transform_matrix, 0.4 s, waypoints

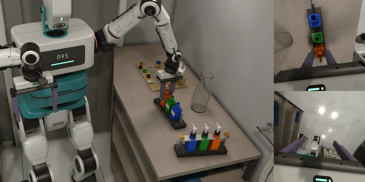R 333 -168 257, 0 0 -100, 0 -100 0, 128. L 241 518 70, 1 0 -100, -8 -100 0, 41. Base. Camera 1310 -381 1088, -67 45 -58, 49 87 10
right matrix: 1.000 0.000 0.000 0.333 0.000 -1.000 0.001 -0.168 0.000 -0.001 -1.000 0.257; gripper: 0.128
left matrix: 0.996 -0.085 0.006 0.241 -0.085 -0.996 -0.004 0.518 0.006 0.003 -1.000 0.070; gripper: 0.041
base: 0.000 0.000 0.000

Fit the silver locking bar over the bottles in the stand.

left matrix: 0.996 -0.084 0.004 0.241 -0.084 -0.996 -0.006 0.518 0.004 0.006 -1.000 0.081; gripper: 0.052
